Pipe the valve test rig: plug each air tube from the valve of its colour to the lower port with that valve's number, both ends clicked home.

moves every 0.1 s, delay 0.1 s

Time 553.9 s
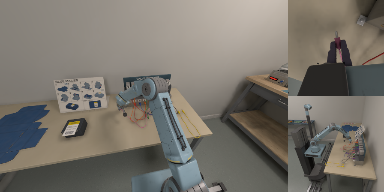C537 R446650400470590533574501567011e510556341

R537485469500507499500
R542485474500507499500
R546485482500507500500
R549487493499507500500
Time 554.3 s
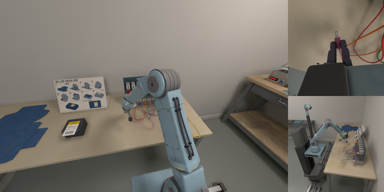C537 R463644386474589536581500558011e516541327

R550488500499507500500
R552489505500507500500
R552488509500507500500
R549487513500506500500
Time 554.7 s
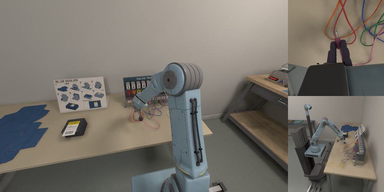C537 R485638385478589539587501549011e529534320

R547486519500507500500
R543483526500508500500
R536484533500507500500
R533486540500507500500
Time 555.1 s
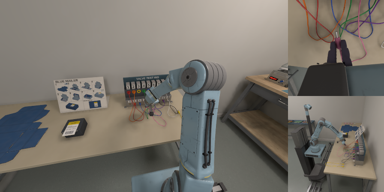C537 R505632393482589541592501540011e543533319

R531490542500507500500
R529494544501508500500
R529498543501508500500
R530501544500507500500e514521525
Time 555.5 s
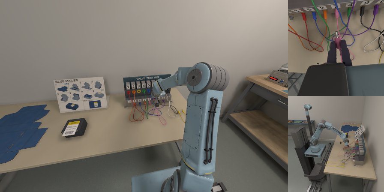C537 R518627410486589543595501530011e550538326

R530503544500507500500e514524526
R528504544501507500500
R519505539501505500500
R509506532
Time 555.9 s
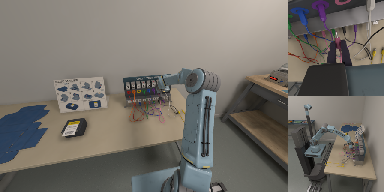C537 R531628430490589544598501520011e555548337

R501506522
R499503510
R500501502
hold
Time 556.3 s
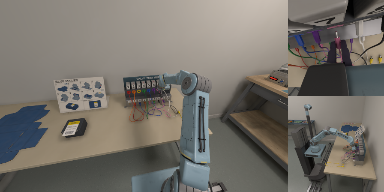C537 R533630440491589544598501518011e555555344

hold
hold
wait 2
R499499503
R499499506
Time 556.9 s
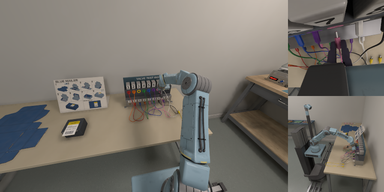C537 R533630440491589545598501518011e555555344

R498500508
R498501508
R498501511
R497500515
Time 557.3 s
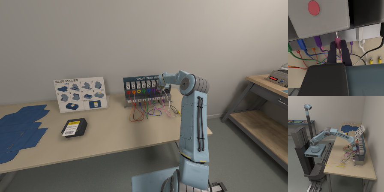C537 R532630443491589544598501518011e554558346

R496500519501500500500
R496500521
R496500521
R497500517
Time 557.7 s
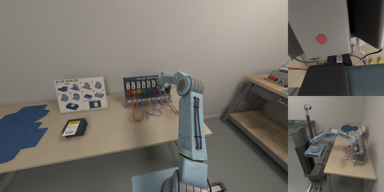C537 R532630447492591542599501516012e552562351

hold
hold
R498500508
R500500500
R500500498
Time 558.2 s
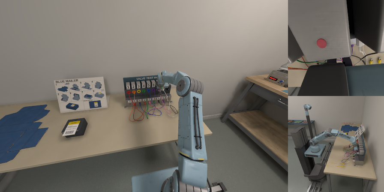C537 R532630446492591542599501517011e553562350

hold
hold
R500499498500500500514
hold
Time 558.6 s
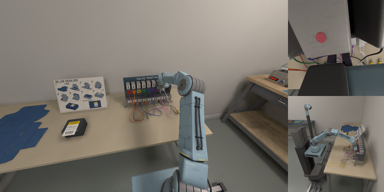C537 R532630446492589545599501517011e553560348

R500499499
hold
R500499499
R501490494
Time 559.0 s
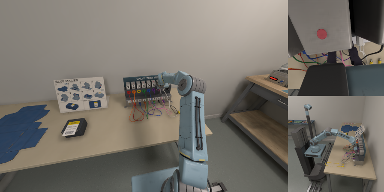C537 R532630445492589545599501517026e553560348

R504481488
R516482478500501500500
R530491470500502500500
R538499466499503500500
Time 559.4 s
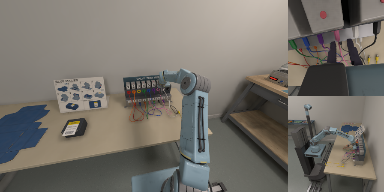C537 R535624440492589545599501517026e555554342

R537505467499503500500
R537512468
R538516467500502500500e524490479
R537519468500503500500
